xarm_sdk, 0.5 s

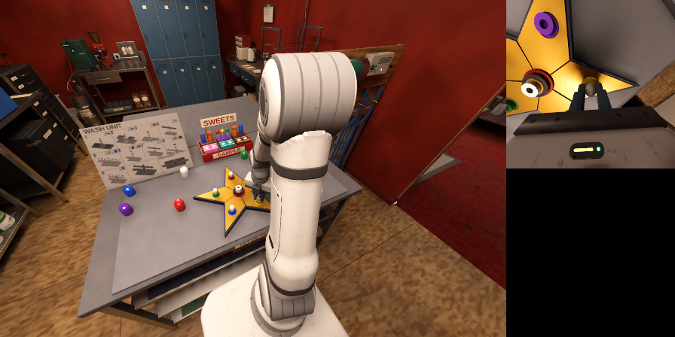R 393 -109 941, 1 0 -100, -74 -67 -1, 20. Base. Camera -1 113 1529, 66 -32 -68, -44 -90 0
arm.set_servo_cartesian([393.3, -108.6, 940.6, -179.6, -0.6, -48.0])
arm.set_gripper_position(157)
base.move(0.0, 0.0, 0.0)

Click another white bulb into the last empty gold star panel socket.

arm.set_servo_cartesian([393.0, -109.4, 953.9, -179.6, -0.5, -48.0])
arm.set_gripper_position(236)
base.move(0.2, 0.0, 0.0)
